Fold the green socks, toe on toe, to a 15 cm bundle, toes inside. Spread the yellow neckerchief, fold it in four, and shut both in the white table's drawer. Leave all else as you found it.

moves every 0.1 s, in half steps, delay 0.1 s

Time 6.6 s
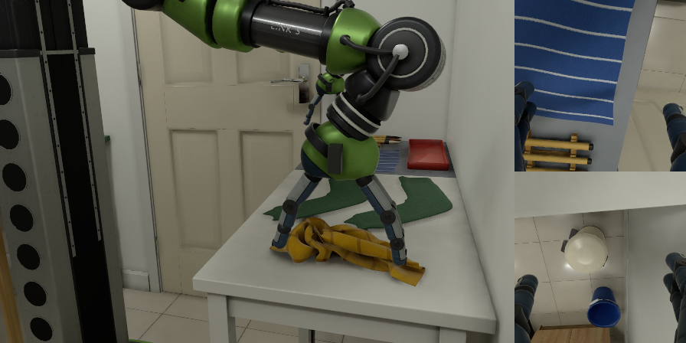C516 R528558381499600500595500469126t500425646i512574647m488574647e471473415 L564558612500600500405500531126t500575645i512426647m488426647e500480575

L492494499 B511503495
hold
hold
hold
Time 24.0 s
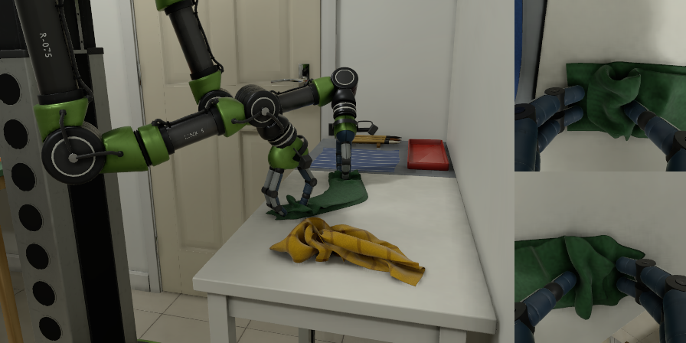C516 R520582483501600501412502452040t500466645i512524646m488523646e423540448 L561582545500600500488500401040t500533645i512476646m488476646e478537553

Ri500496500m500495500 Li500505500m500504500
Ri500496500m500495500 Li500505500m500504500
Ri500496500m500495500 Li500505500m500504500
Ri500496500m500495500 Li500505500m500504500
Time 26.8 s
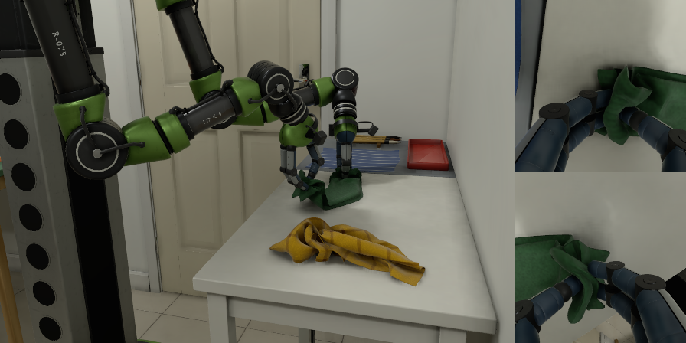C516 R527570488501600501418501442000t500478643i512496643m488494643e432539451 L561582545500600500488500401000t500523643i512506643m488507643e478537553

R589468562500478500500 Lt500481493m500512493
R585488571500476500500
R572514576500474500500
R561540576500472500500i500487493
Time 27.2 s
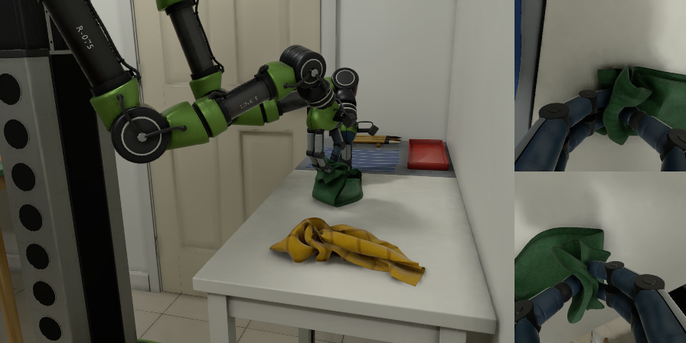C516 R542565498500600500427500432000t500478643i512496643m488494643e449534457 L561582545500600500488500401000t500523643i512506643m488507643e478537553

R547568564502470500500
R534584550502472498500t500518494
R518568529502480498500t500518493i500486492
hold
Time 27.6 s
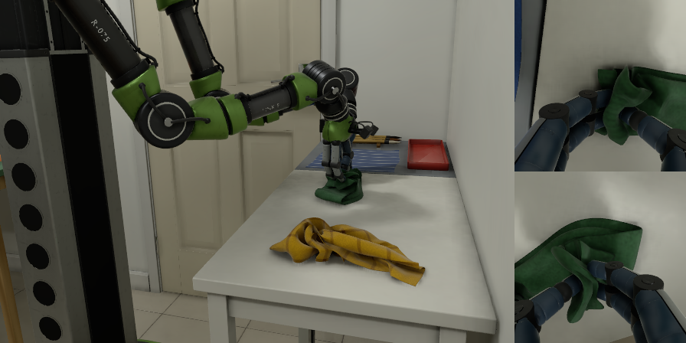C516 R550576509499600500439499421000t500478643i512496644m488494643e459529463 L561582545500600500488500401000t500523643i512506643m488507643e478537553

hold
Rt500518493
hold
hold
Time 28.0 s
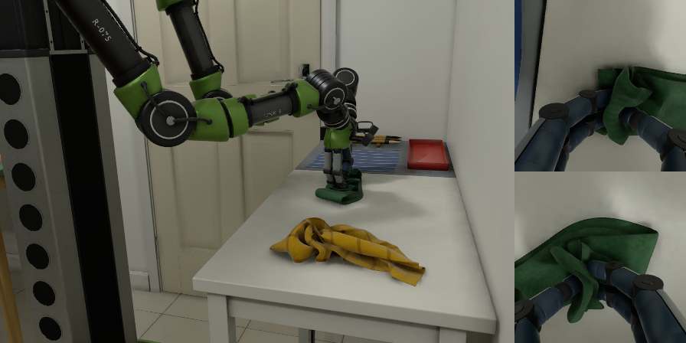C516 R550579510500600500441500419000t500478643i512495644m488494643e460529463 L561582545500600500488500401000t500523643i512506643m488507643e477537553

hold
Rt500514496i500495496m500496497
Rt500506500i500512501m500514502
Rt500499503i500525503m500525503
Rt500496503i500524502m500523502
Rt500493503i500522502m500522502
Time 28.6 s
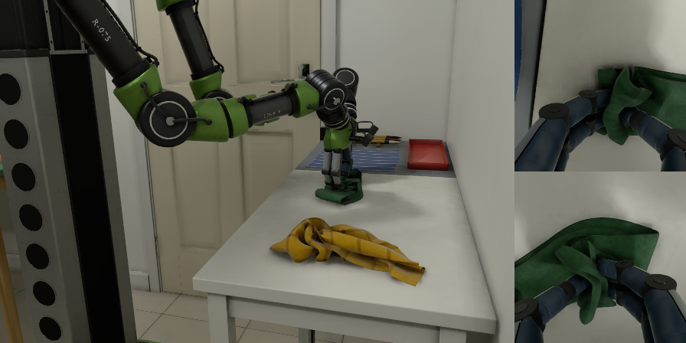C516 R550579509500600500441500419012t500480644i512510646m488509646e460529463 L561582545500600500488500401000t500523643i512506643m488507643e478537553

Rt500496501i500510501m500511501
Rt500499500i500504500
R498496498m500501500
R498474498
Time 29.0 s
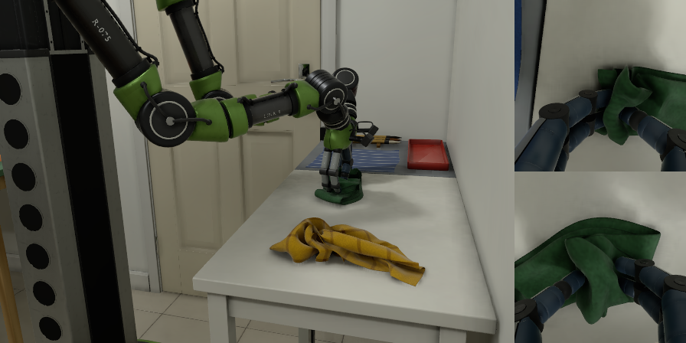C516 R550579509500600500441500419030t500476646i512523647m488523647e460529463 L561582545500600500488500401000t500523643i512506643m488507643e478537553

R495444495
R486416482
R473402464
R453408438
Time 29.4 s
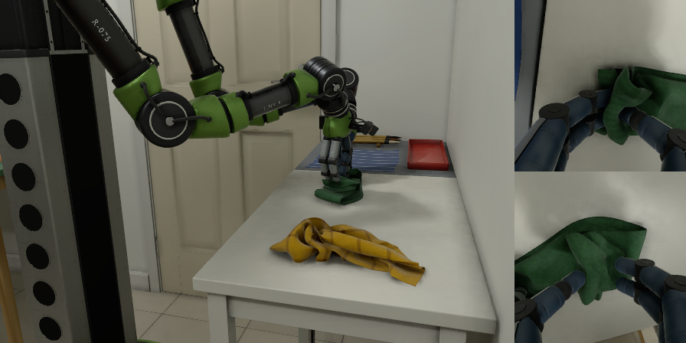C516 R549570508500600501441501419030t500476646i512523646m488523647e460529463 L561582545500600500488500401000t500523643i512506643m488507643e478537553

R436420412
R426438388
R423452374 L496500499
R441468363 L494474491509504496500
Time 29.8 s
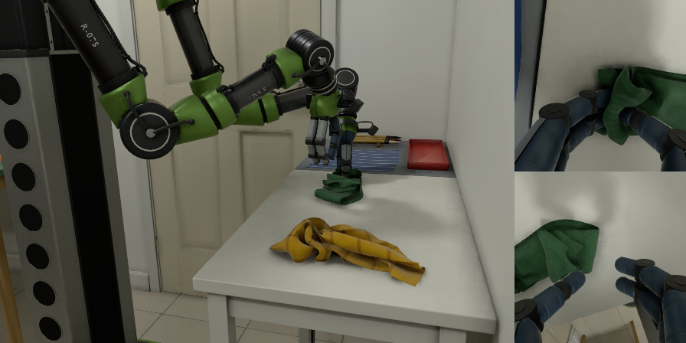C516 R540557494501600501441501419030t500476646i512523646m488523647e453533457 L561582545500600500488500401000t500523643i512506643m488507643e478537553

R464480356500504502500 L494442479519508492500
R498494350498508502500 L492418461526512487500t500481493
R523504345498510500500 L489412445530510484500
R541510341498510500500 L485418432527510483500
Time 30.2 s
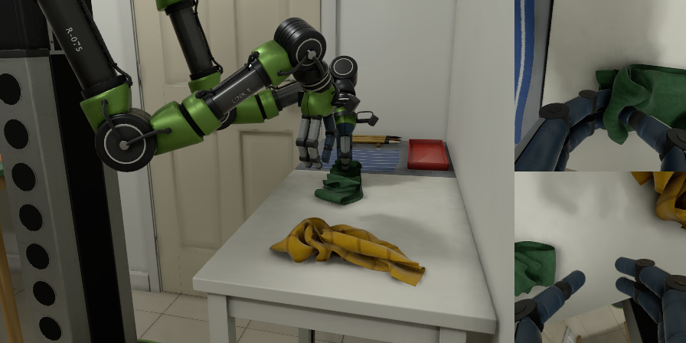C516 R535554471500600501439501421030t500476646i512523646m488523647e446536450 L560574541505599509483510402000t500522643i512506643m488507643e477537552

R551514342500510500500 L485428421525508481500
R555514341500512500500 L483440412525510483500
R555516341498512500500 L482454404526510487500
R555514341498512500500 L477470399526512489500
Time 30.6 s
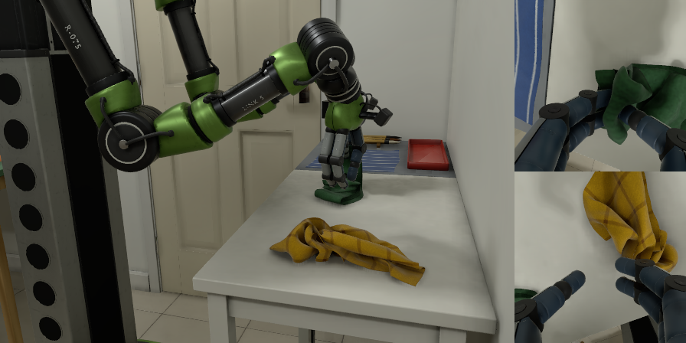C516 R544556445500600501434501425030t500476646i512523646m488523647e452534442 L558562529516596524480527406000t500522643i512506643m488506643e475538547

R555514341498512500500 L469482400529514490500
R555514343500512498500 L459500404531516490500
R552514347500510498500 L450514408532516488500
R537510387498508498500 L447536416534516485500
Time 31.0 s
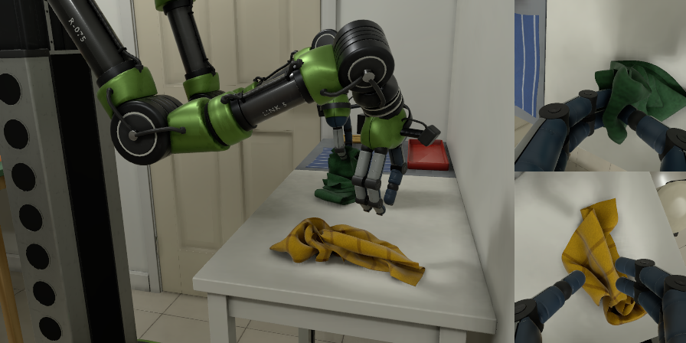C516 R553559418500600501429501429030t500476646i512523646m488523647e461529433 L554560513524589538475544413000t500521643i512506644m488506643e474538541

R521504437 L449556426533516481500
L459576443535516481500
L468586459535516481500
L479568476526512487500
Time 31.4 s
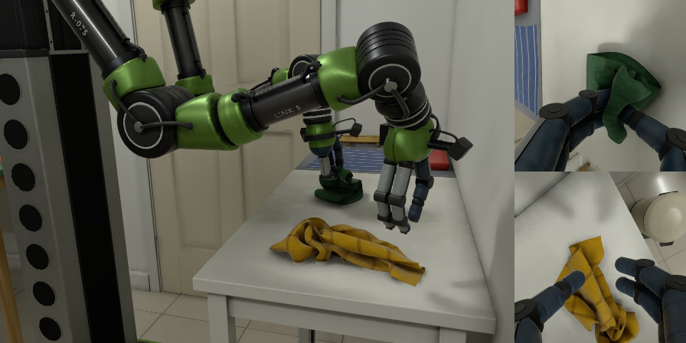C516 R557560407500600501427500431030t500476646i512523646m488523647e466525426 L546569501536577553473562427000t500521643i512506644m488506643e468538539

hold
Lt500482493
hold
hold
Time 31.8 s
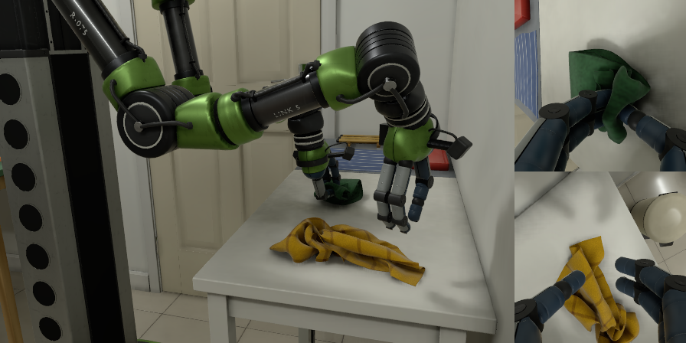C516 R557560407500600500427500431030t500476646i512523646m488523647e466525426 L545575499541570558473570434000t500521643i512506644m488506644e466539538

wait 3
R498498502 L500502502
hold
hold
R498498502
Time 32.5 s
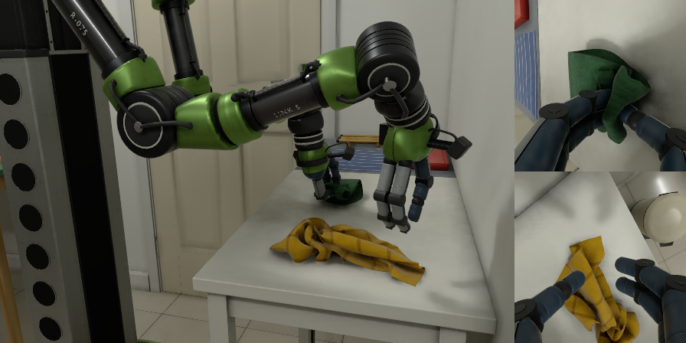C516 R557560407500600500427500431030t500476646i512523646m488523647e466525427 L545576499541571557473570433000t500521643i512506644m488506644e465539538

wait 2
Lt500483494i500510494m500510494
Lt500490498i500496499m500496499
Lt500499501i500479502m500479502
Lt500504503i500473503m500473503
Lt500507503i500474502m500475502
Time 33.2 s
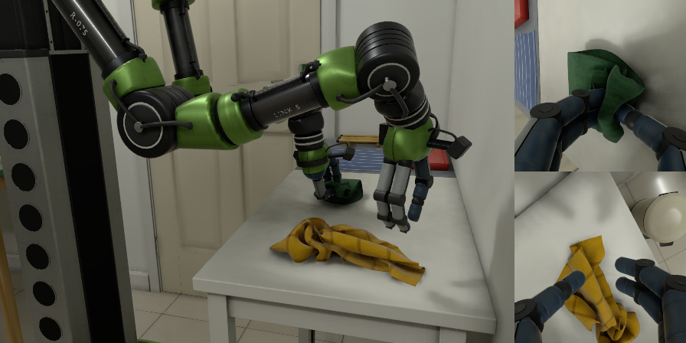C516 R557560407500600500427500431030t500476646i512523646m488523647e466525427 L545576499541571557473570433005t500518643i512496645m488496644e465539538

Li500484501m500485501
Lt500502500i500494500m500494500
hold
L493490495i500501500
L484470483
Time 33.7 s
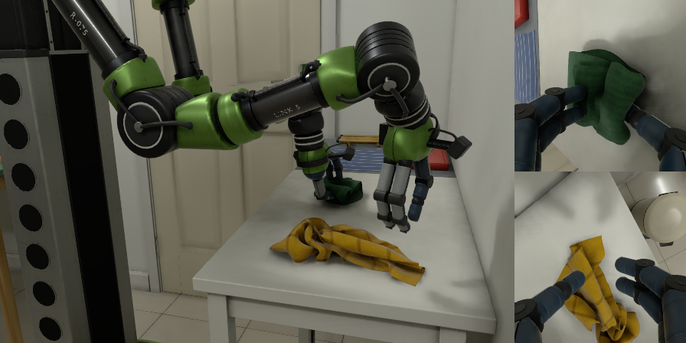C516 R557560407500600500427500431030t500476646i512523646m488523647e466525427 L545576499541571557473570433031t500524645i512476646m488477646e465539538

L479452476t500498500i500501500m500501500
L484440481498500500500t500495499i500503499m500503499
L493440495488500510500t500493498i500505499m500505499
L502448512466500527500t500501500i500500501m500500501
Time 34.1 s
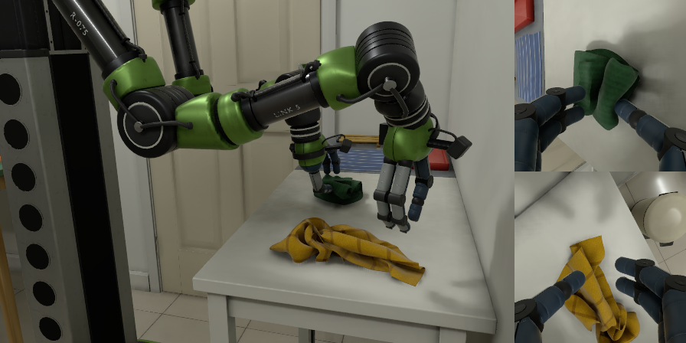C516 R557560407500600500427500431030t500476646i512523646m488523647e466525427 L542570496541571557473570433028t500523645i512477646m488477646e466538537

L511456524444502539500i500498501m500498501
L513466534429502544500
L515474538420500542500
L513480538418496542500
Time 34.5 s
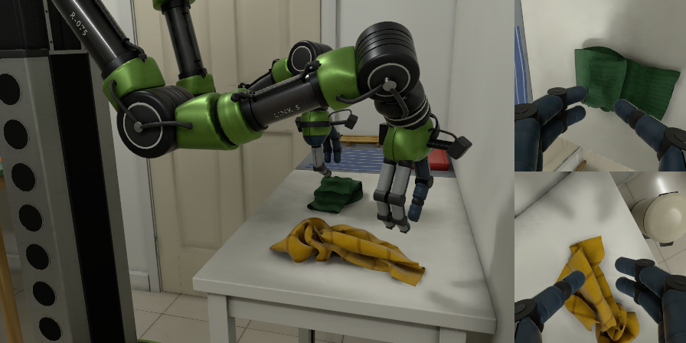C516 R557560407500600500427500431030t500476646i512523646m488523647e466525427 L543563498527589537462545419028t500523645i512478647m488478647e470538539

L510484533429496534500
L506488521454496523500
hold
R498498500
